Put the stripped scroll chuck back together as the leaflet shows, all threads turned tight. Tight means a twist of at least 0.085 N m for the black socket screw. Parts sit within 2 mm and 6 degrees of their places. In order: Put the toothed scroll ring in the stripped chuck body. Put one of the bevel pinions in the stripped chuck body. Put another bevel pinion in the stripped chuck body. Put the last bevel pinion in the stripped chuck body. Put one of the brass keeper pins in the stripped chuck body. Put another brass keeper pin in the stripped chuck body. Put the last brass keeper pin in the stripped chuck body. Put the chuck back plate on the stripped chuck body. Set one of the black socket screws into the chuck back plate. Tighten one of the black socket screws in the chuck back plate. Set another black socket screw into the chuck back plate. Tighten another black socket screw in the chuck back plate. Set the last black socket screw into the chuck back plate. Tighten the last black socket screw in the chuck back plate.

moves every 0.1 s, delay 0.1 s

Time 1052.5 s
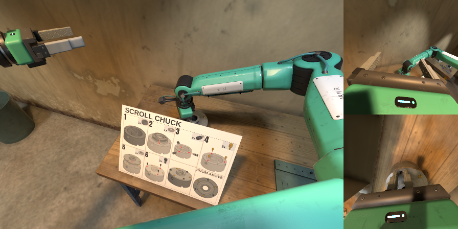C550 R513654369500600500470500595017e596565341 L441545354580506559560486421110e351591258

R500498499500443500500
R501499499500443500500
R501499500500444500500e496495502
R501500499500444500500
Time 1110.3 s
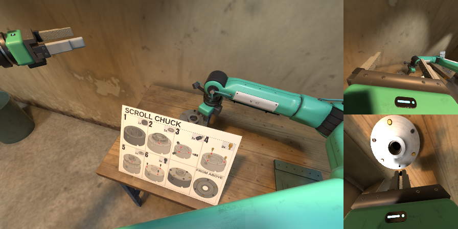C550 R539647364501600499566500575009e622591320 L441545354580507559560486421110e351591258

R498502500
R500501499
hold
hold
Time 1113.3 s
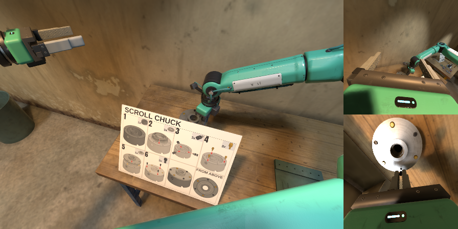C550 R538647365501600500565500576009e614550332 L441544354580507559560486421110e351591258

R501504499
R501505499500500501500
R500504499
R500504499
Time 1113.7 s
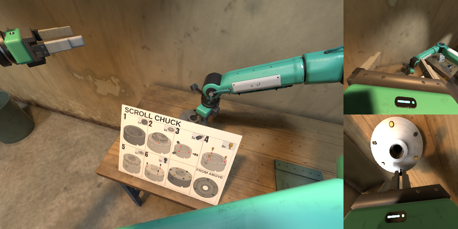C550 R538649365500600500566500576009e614551332 L441544354580507559560486421110e351591258

R500504499
R501504500
R501504499
R500505499
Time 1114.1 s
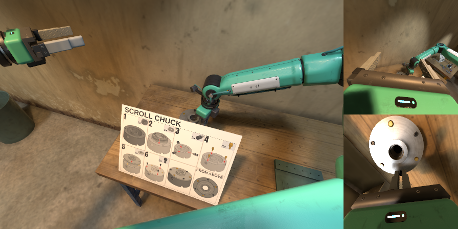C550 R538651365500600500565500576009e614552333 L441544354580507559560486421110e351591258

R500505499
R500505499
R500497499
hold
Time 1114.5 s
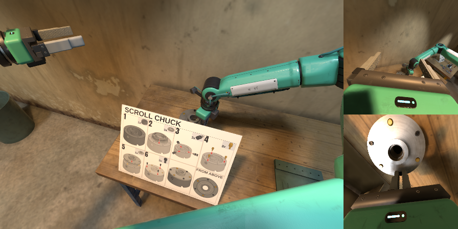C550 R538653365500600500565500576009e613553333 L441544354580507559560486421110e351591258

hold
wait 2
R501500499
R501501499
R500502499
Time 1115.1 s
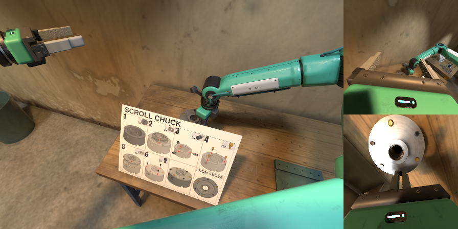C550 R538652365500600500565500576009e614553333 L441544354580507559560486421110e351591258

R500502499
hold
R501501499
R500502499
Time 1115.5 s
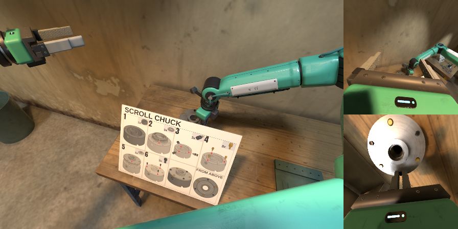C550 R538653365500600500565500576009e614553333 L441544354580507559560486421110e351591258

R500502500
R500502500
hold
hold
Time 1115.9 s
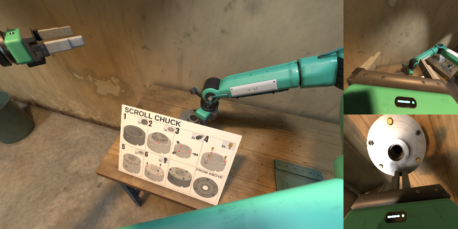C550 R538654365500600500566500576008e613554333 L441544354580506559560486421110e351591259

hold
R501502500
R501502499
R501501499
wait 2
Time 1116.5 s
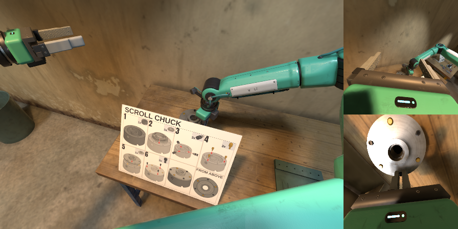C550 R538654365500600500565500576008e614554333 L441544354580506559560486421110e351591259

R501502499
hold
R500501499
hold
R501502500
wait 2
R502501500
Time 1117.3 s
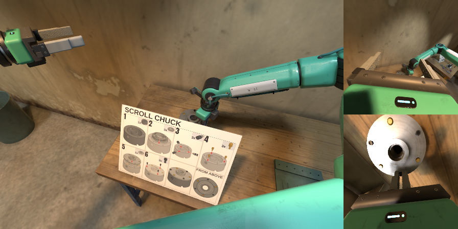C550 R538654365500600500565500576008e614554333 L441544354580506559560486421110e351591259

R502501499
R502502498
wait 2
R501502497
R500502497
hold
R499502498
hold
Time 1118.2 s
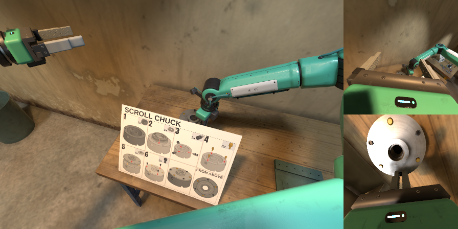C550 R538654365500600500566500576008e614554333 L441544354580507559560486421110e351591258

R499501499
R498501499
R498502500
R499502501
hold
R500501502
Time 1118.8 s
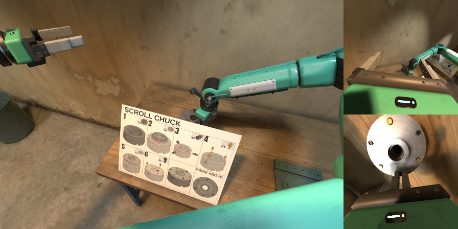C550 R537654365500600500565500576008e613554334 L441544354580506559560486421110e350591259

hold
R501501502
hold
R502501501
R502502500
R502502498
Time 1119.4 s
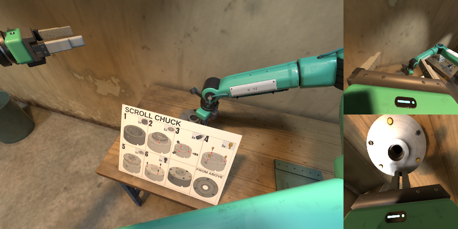C550 R538654365500600499565501576008e614554334 L441544354580506559560486421110e351591259

R501501497
hold
R501502497
hold
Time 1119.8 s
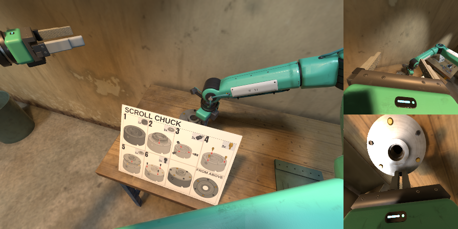C550 R538654364500600500565500576008e614554333 L441544354580507559560486421110e351591258

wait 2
R502502496
R502502495
R502502494
hold
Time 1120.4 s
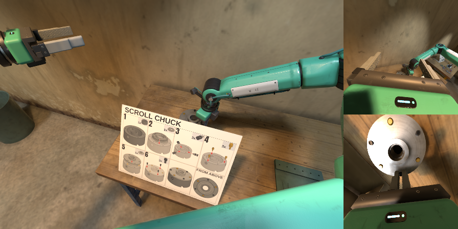C550 R538654364499600501565500576008e614554333 L441544354580507559560486421110e351591258

R501499499500500500500
hold
hold
hold
hold
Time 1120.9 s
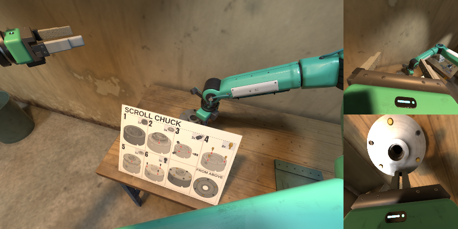C550 R538654365499600501565500576008e614554333 L441544354580506559560486421110e351591258

R501499498500523500500
R501499499500547500500
R501499498499556500500e500504500
R501499498499556500500
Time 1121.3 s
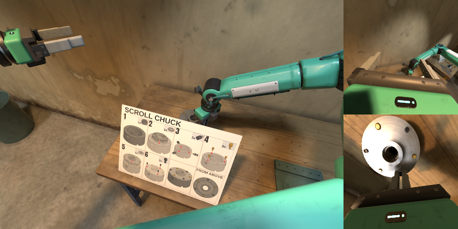C550 R538654364499600501581500559008e615555332 L441544354580507559560486421110e351591258

R501499498499557500500e499503501
R500499498500557500500
R500499498500557500500
R500499498499556501500e501503500
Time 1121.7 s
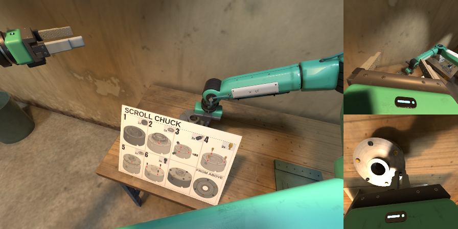C550 R538655365500600501595501469008e615557332 L441545354580507559560486421110e350591258

R500499498499557501500
R499499498500557500500
R499499498500557500500
R499499498499553501500e498504501
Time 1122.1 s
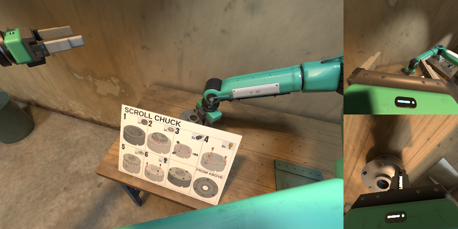C550 R538654364499600501550501414008e616558331 L441544354580507559560486421110e351591258

R499498499500533501500
R499498499500512500500
hold
hold
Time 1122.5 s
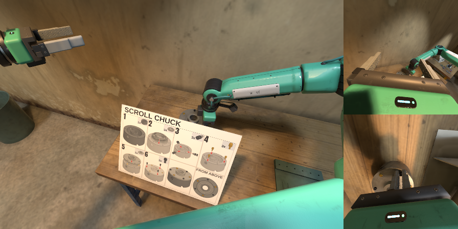C550 R539654364500600501491501400008e616558331 L441544354580507559560486421110e350591258

R498498499500492501510
R498498499500481501509
R499499499501464500500
R500499499501449500500e497498502
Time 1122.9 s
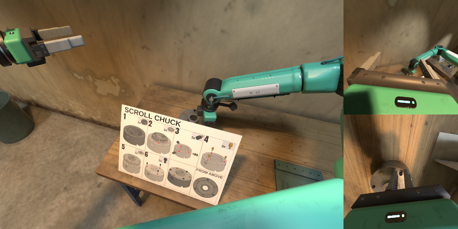C550 R538654364499600501503501400017e616558331 L441544354580507559560486421110e350591258

R500499499500442500500
R500499500500442500500e496496503
R501500499501441500500
R500499499501441500500e495494502
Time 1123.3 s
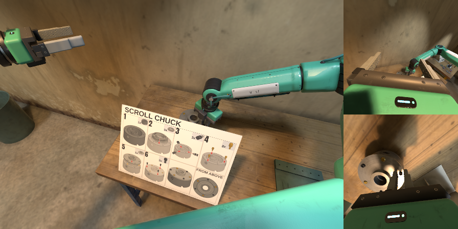C550 R538654364499600500574501432017e616557332 L441544354580507559560486421110e351591258

R500499499500441500500
R500499499500441500500
R501499499501441500500e496498502
R501499499501441500500
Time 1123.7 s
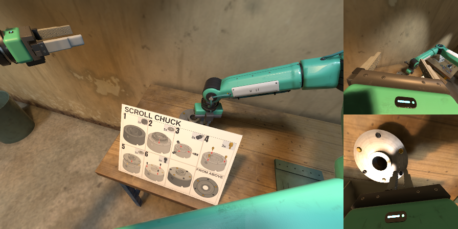C550 R538653364499600500599501513017e615555332 L441544354580506559560486421110e351590258

R500499499501441500500
R500499499500441500500e497497502
R500499499500441500500
R500499500501441500500e497495502
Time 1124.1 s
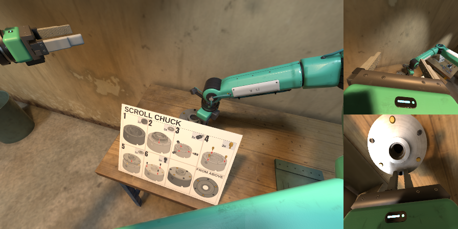C550 R538653364500600501554500584017e614553332 L441544354580507559560486421110e351590259

R501500499501441500500
R500499499500442500500
R500500498500441500500e496497502
R500499499500441500500
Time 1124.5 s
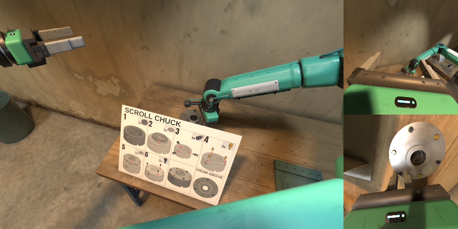C550 R538654364499600501471499596017e614553333 L441545354580507559560486421110e351591258

R500499499501441500500
R501499499501441500500e496498502
R501499499500441500500
R500498500500441499500
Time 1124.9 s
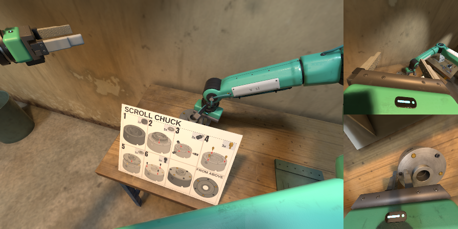C550 R538653364499600501408499539017e613550333 L441543354580506559560486421110e351590259

R500500499501441500500e497498502
R500500499501441500500
R500499499500441500500
R500500499500445499500
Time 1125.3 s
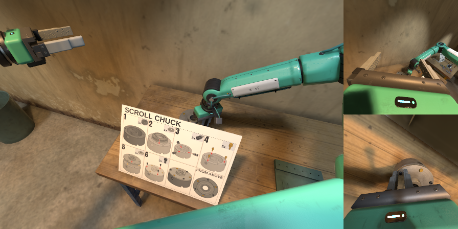C550 R538654364499600501406499465017e613550333 L441544354580507559560486421110e351591258

R501499499501465500500e496498502
hold
R501499499500498500500
hold
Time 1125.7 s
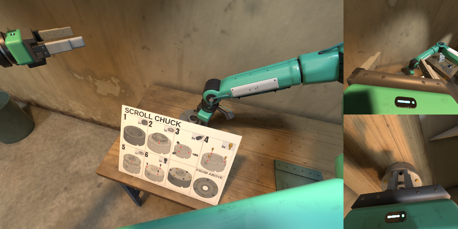C550 R538654364499600501446501416017e612550334 L441545354580507559560486421110e351591258

R500499499
hold
hold
R500499499500508500483
R501499499500519500500
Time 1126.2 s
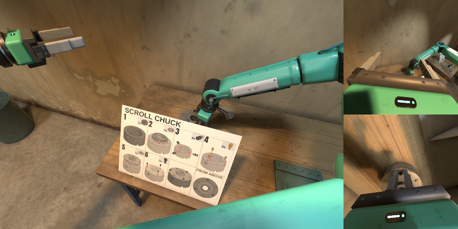C550 R538654364500600501446500416017e612550334 L441545354580507559560486421110e351591258

R501499499500535500500
R500499498500550500500
R500499498500557500500e498502501
R500499498499559501500
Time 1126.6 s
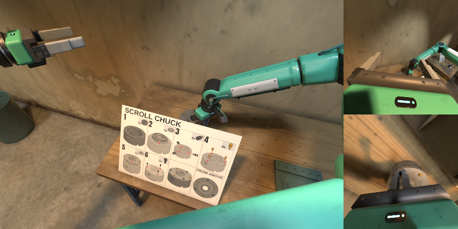C550 R538654364500600501413500451009e613551333 L441545354580507559560486421110e351591258

R500499498499559501500
R500499498500559500500e501503500
R500499498500559500500
R499499498500559501500e499501501
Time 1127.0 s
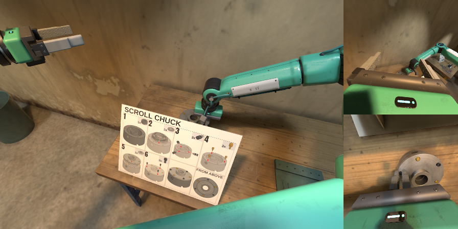C550 R538654364500600501406499535009e613551333 L441544354580507559560486421110e351590258

R499499498500559501500
R499499498499558501500
R499499499499559501500e500504500
R499499499500559501500
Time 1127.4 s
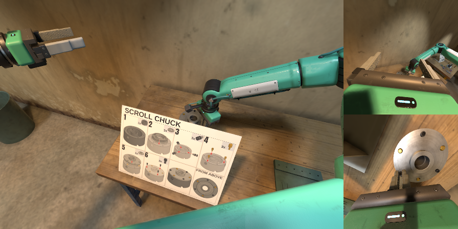C550 R538655364500600501466499594009e614553333 L441545354580507559560486421110e350591258

R499499499500559500500
R499499499500559500500e499503501
R499499499500559501500
R499499500500559501500
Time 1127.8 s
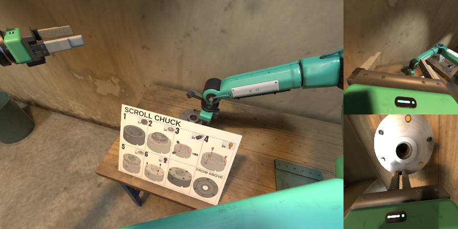C550 R538654364500600501550499587009e614554333 L441544354580507559560486421110e350591258

R499499500500559500500e498504501
R499499500500559500500
R499499500500559500500
R499499500500559501500e500504500
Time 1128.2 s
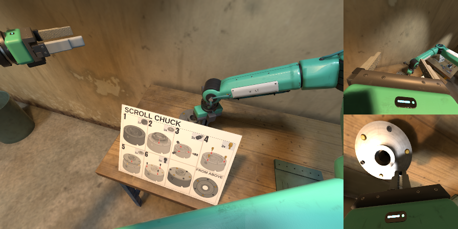C550 R538654364500600501598500518009e615555332 L441544354580507559560486421110e351591258

R500498500500559501500
R500498500500559500500
R500498500500559500500e499502501
R500498500500559500500
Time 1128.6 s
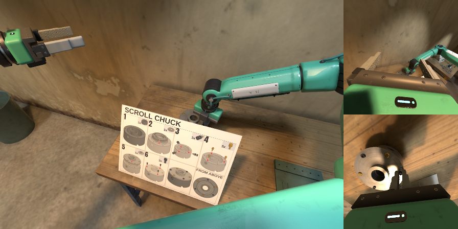C550 R538654364500600501577501436009e616557332 L441544354580507559560486421110e351591258

R500498500500559500500
R500498500500555500500
R500498500500535500500e499500501
R500498499500513500500
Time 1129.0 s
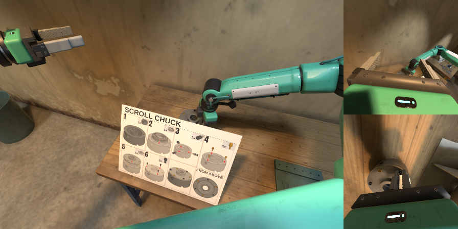C550 R538654364500600501503501400009e616559331 L441544354580507559560486421110e351591258

R500498499500502500500
hold
hold
hold
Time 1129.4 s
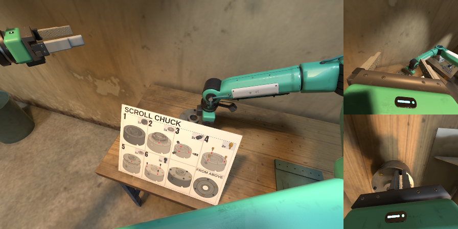C550 R538654364500600501491501400009e616558331 L441544354580507559560486421110e351590258

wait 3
R500497499500492500510
R500497499500482500508
R500499499500465500500
R501500499501450500500e497497502
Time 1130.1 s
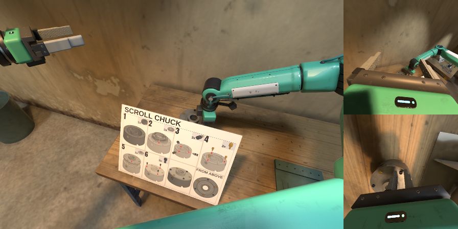C550 R538653364500600501504501400017e616558331 L441544354580507559560486421110e351591258

R501500499501443500500
R500499499500441500500
R500499499500441500500e496498503
R500499499501441500500
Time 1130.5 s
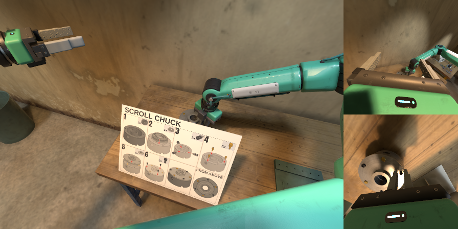C550 R538654364500600501574501433017e616557332 L441544354580507559560486421110e351591258

R500499499501441500500e496495502
R501500498500441500500
R501499499500441500500
R501499500501441500500e497497502 Le501501503
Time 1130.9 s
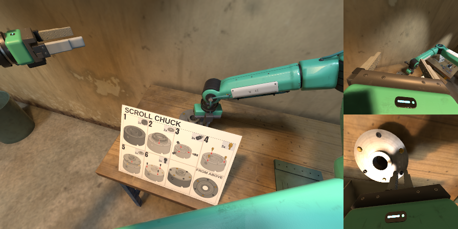C550 R538654364500600501599500513017e615555332 L441545354580507559560486421110e351591258

R500499500501441500500
R500498499500441500500
R500498498500441500500e496498502
R501499499501441500500
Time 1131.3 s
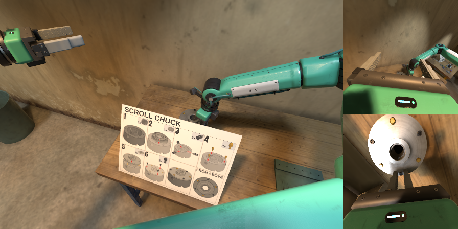C550 R538653364500600501563500578017e614554333 L441544354580507559560486421110e350590258

R501499499501441500500e496497502
R501499499500441500500
R500499499500441500500e497497502
R500499499500441500500
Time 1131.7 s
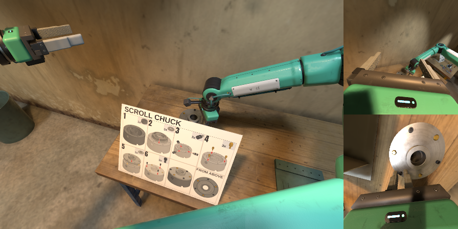C550 R538653364500600501481499598017e614551333 L441543354580507559560486421110e350590259

R500499499501441500500
R500500499501441500500e496497502
R500499499500441500500
R500499499500442499500
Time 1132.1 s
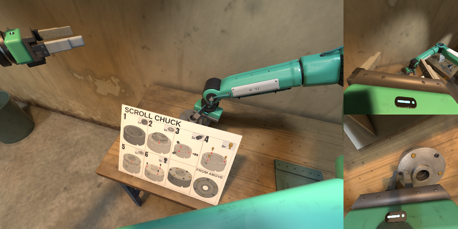C550 R538653364499600501408499539017e613551333 L441544354580507559560486421110e350590258

R501499499501442500500e498498501
R501499499501441500500
R501499499500441500500
R500499499500445499500e497498502
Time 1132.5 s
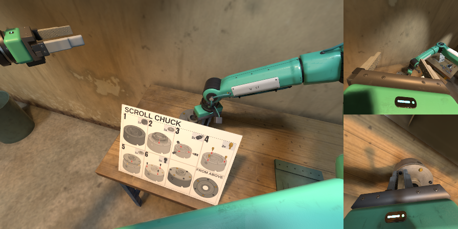C550 R538653364499600501411500455017e613550333 L441544354580507559560486421110e351590258

R500499499500465500500
R500499499500487500500
hold
hold
